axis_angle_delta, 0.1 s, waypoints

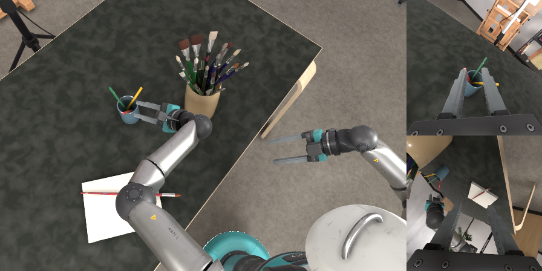R 364 -40 278, 13 76 -63, -87 -21 -44, 50. L 558 346 228, 51 73 -45, 83 -29 48, 28. Camera 134 286 1068, 35 -14 -93, -13 -99 10

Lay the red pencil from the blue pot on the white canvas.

right position: 0.4 -2.7 1.1; rotation: -0.11 -0.71 0.69 2.2
left position: -0.1 -2.0 -4.1; rotation: -0.06 -0.41 0.91 7.7
